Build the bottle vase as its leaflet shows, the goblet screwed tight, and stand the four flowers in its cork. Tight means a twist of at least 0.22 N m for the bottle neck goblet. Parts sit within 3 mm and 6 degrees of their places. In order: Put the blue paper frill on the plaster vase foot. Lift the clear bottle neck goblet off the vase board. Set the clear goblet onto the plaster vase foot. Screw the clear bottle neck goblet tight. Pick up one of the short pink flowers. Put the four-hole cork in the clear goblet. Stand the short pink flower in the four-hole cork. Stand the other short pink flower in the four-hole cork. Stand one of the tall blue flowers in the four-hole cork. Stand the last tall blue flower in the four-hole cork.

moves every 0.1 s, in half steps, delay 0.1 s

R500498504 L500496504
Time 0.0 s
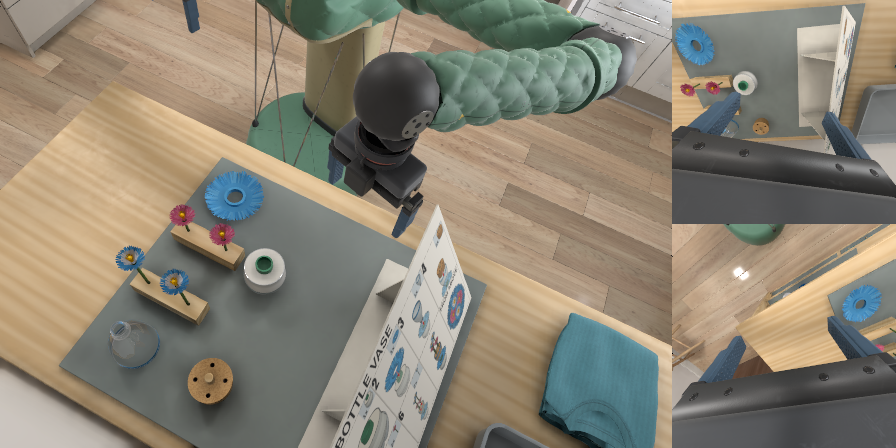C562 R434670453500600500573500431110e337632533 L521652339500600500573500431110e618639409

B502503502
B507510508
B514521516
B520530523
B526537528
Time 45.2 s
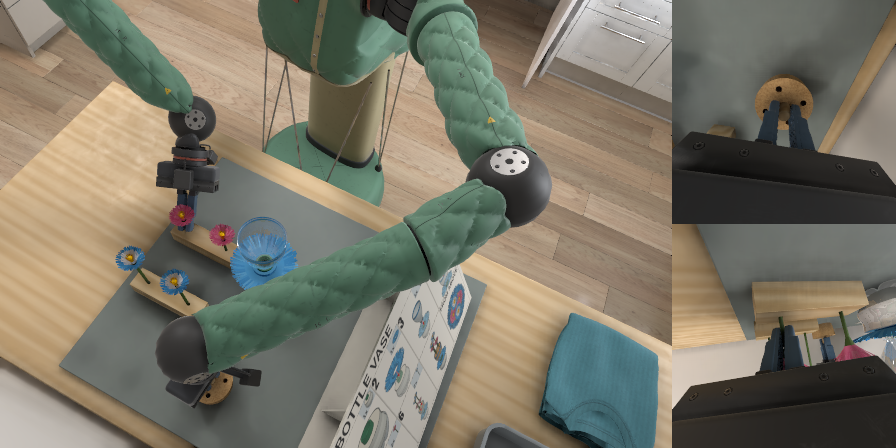C562 R441726365494564423600500492005e367611467 L462727293499600501453500412015e573644350

L500418506498496500500e486474503
L500400508498492500500e488462507
L503388512500486500500e490460508
L507386518502480500500e494462510
L509388526500476498500e499460512
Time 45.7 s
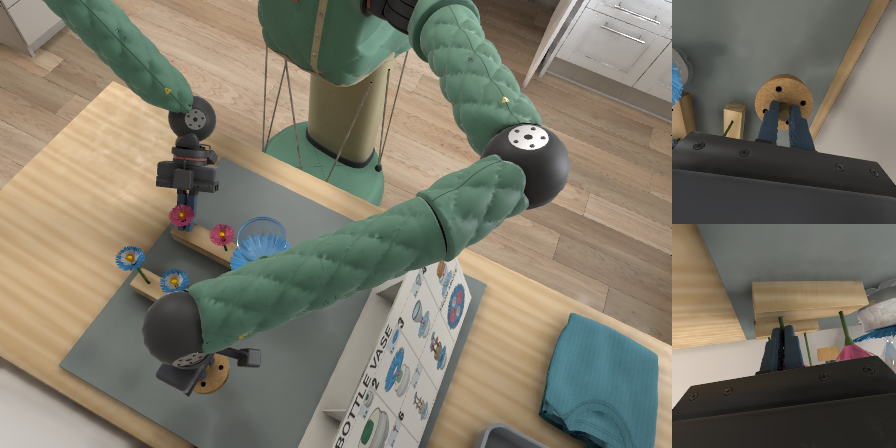C562 R441726365494564423600500492005e367611467 L463703295498600500462500408015e576633353

L511390534500474498500e503462512
L516398547500476500500e513464513
L521410559500476500500e521468515
L527426571500478500500e529472517
L532440585502476500500e537476516
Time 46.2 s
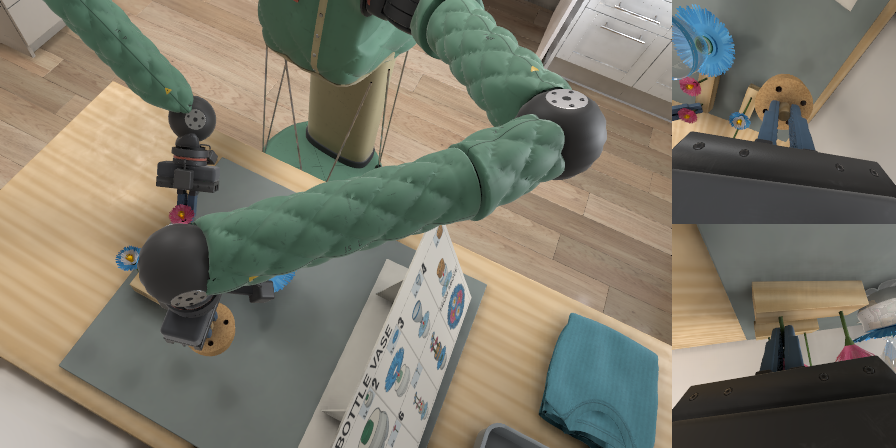C562 R441726365494564423600500492005e367611466 L467678307499600499483499401015e585621358

L536462594502476500500e543486516
L537478602502476500500e547490516
L539492604502478498500e547496516
L539498604502478498500e543500514
R498498504 L536508598502484500500e541508512
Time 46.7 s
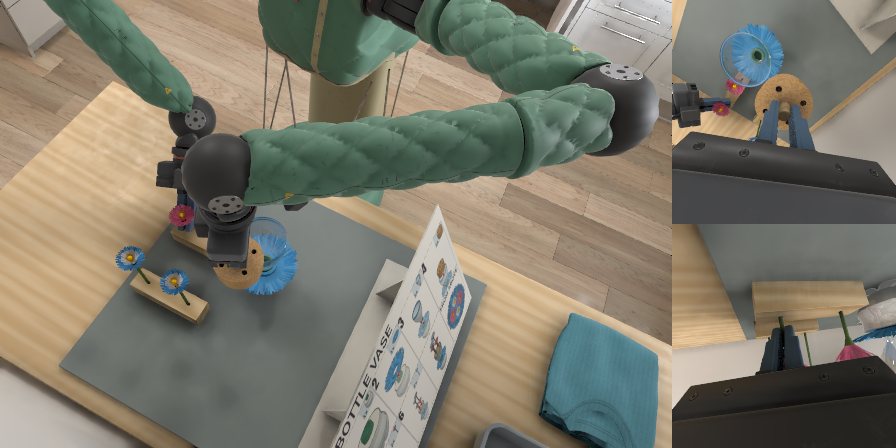C562 R441726365494564423600500492005e367611466 L476673330499600499502499400015e598618363

L530516587500490500500e532512507
L519528557e516516499
L507532530502498500500e502516494
L502522510
L500506506
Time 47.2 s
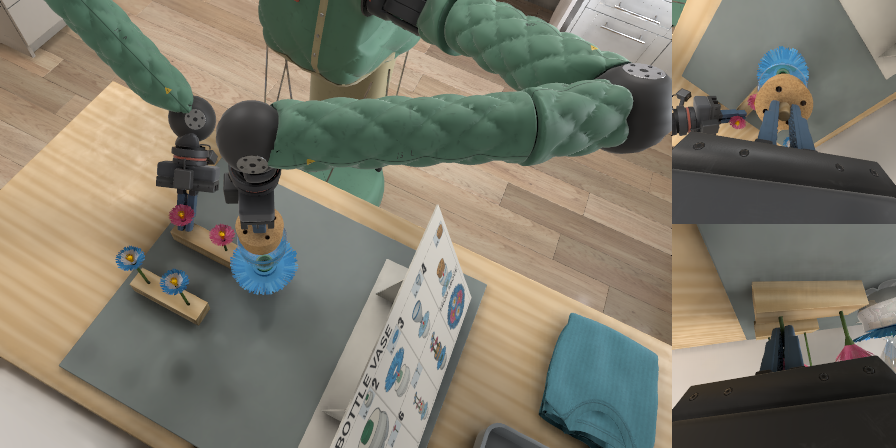C562 R441726365494564423600500492005e366612467 L482680345499600500509500400015e607619366

hold
hold
L500510506
L500524508
L500532506
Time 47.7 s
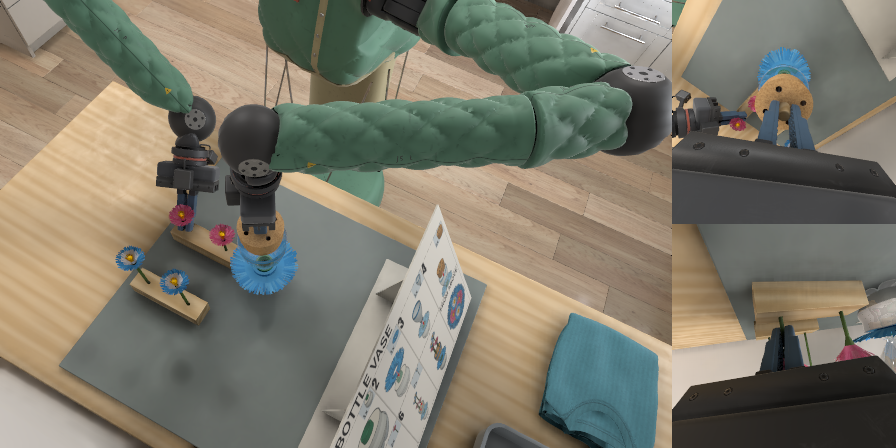C562 R441726365494564423600500492005e366612467 L482683346499600500509500400015e608621366

L500530504
L500532504
L498530504e488510491
L498528504
L500520502
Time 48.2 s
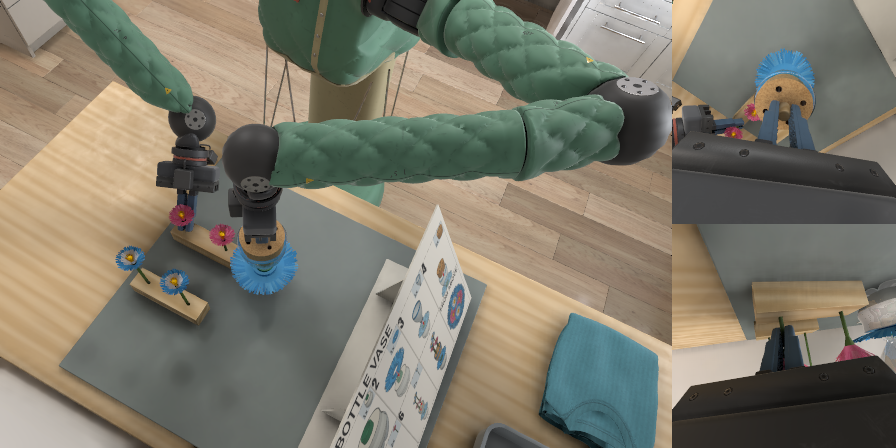C562 R441726365494564423600500492005e366611467 L482692346499600500509500400015e607624364

L500512502
hold
hold
L500496504500500500514
hold
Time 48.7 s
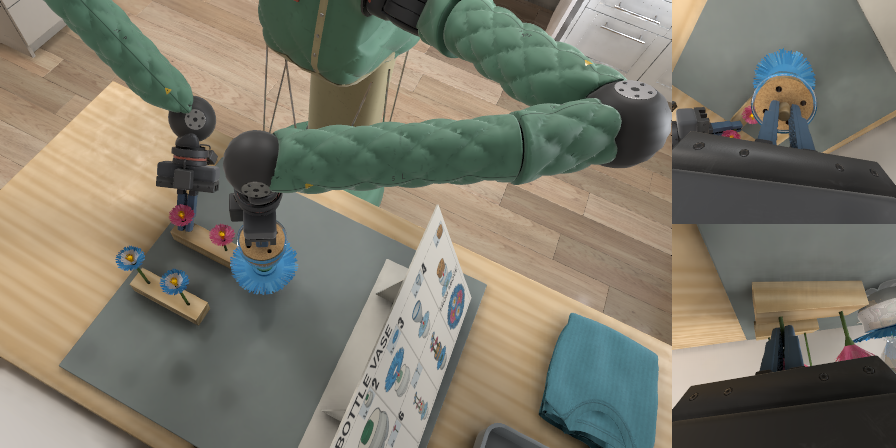C562 R441726365494564423600500492005e366611467 L482694346499600500509500400018e607625364

hold
hold
R498494504 L498494504
R498478504e492506504 L498478504
R498458504e483506515 L502458504
R498442504 L520446503498500508500
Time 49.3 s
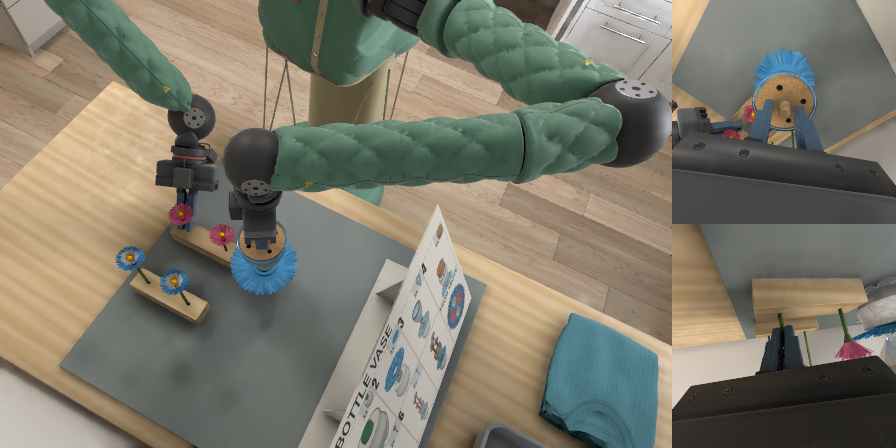C562 R441723365494564423600500492005e364612469 L482690346499600500509500400029e608623365

R500436504 L542444502497498516500
R502426502e517452521 L566454499495498530500e602536540
R504412500e523438527 L578464497496498540540e628556552
R508406498e527436529 L584472496496498544540e635576562
R508400494e531434529 L582476496496496546540e629594566
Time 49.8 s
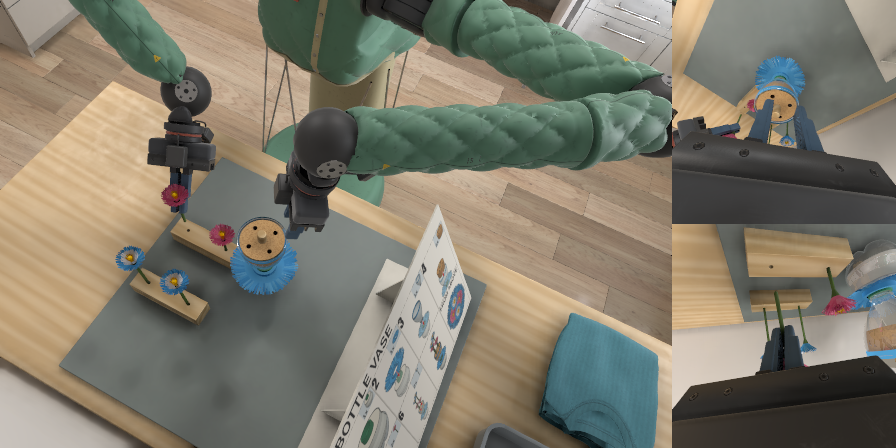C562 R442703364493564423600500492005e368597477 L499679345471596496511499401035e637635377

R512398489e539434526 L580478496496496544540
R521398485e547434520 L578480499496498540540
R533402479e556440506 L570482499497498530530
R547412470e564450489 L554486500499500516500
R556434461e567466469 L530490501498500506500
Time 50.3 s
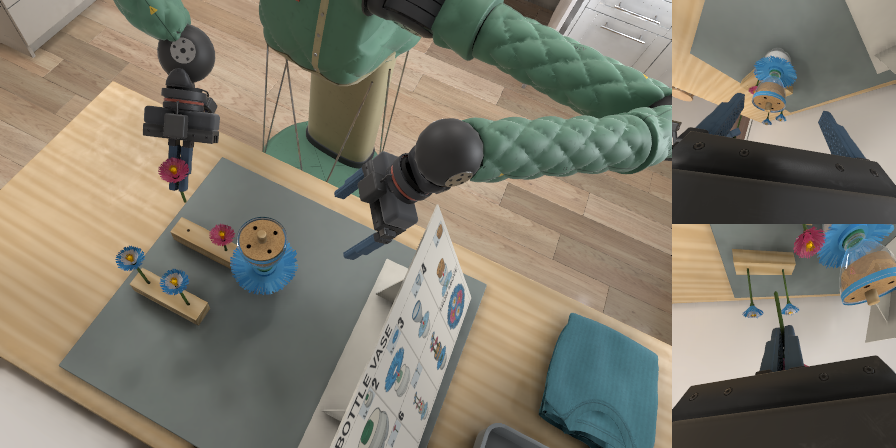C562 R450678359493564423600500491005e380580484 L518675344444582493513500401100e662660394

R568456453e570482449 L510496502
R578474445e575496433
R586486442500500500500e579506422
R584502446e573516423
R572514455e561524425
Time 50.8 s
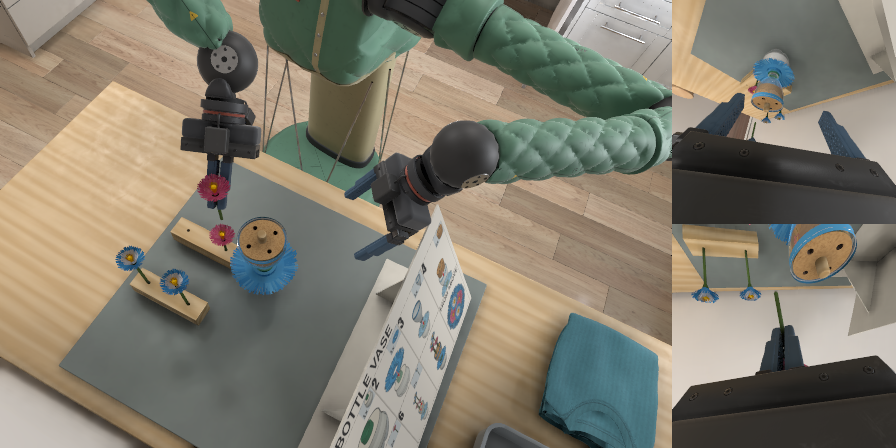C562 R470673344493565424600500491005e399577470 L520675343443582492513500401100e663661396

R547526472e539530440
R520534489e518530455
R502528502
R498512504
hold
